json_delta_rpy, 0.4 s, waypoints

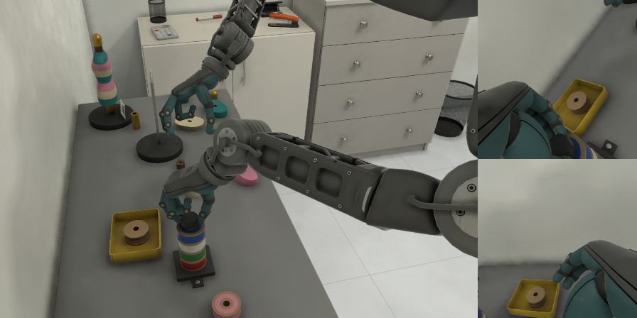R 364 -154 201, 16 63 -76, 97 -24 0, 68, tips 15 5 125, 24 88 125, 6 88 125, -10 40 66. L 414 45 135, 1 1 -100, -83 55 -1, 24, tips 16 -27 124, 23 -65 125, 6 -67 126, -10 -40 61. Base. Camera 517 650 702, -26 -77 -58, -95 31 0

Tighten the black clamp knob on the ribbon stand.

{"right": {"position": {"x": -0.4, "y": -0.2, "z": -0.3}, "thumb": {"thumb_x": 0.1, "thumb_y": -0.5, "thumb_z": 0.0}, "index": {"index_x": 0.0, "index_y": 0.7, "index_z": 0.0}, "middle": {"middle_x": -0.1, "middle_y": 0.8, "middle_z": 0.0}, "ring": {"ring_x": 0.0, "ring_y": 0.1, "ring_z": -0.5}}, "left": {"position": {"x": -0.7, "y": -0.5, "z": 0.3}, "rotation": {"roll": 0.0, "pitch": 0.3, "yaw": -40.9}, "grip": 0.10, "thumb": {"thumb_x": 0.8, "thumb_y": -25.4, "thumb_z": -9.2}, "index": {"index_x": -1.6, "index_y": 11.9, "index_z": -3.5}, "middle": {"middle_x": -0.9, "middle_y": 14.4, "middle_z": -6.3}, "ring": {"ring_x": 0.0, "ring_y": -0.5, "ring_z": -3.0}}, "base": {"forward": -0.1, "left": 0.0, "turn_left": 0.0}}
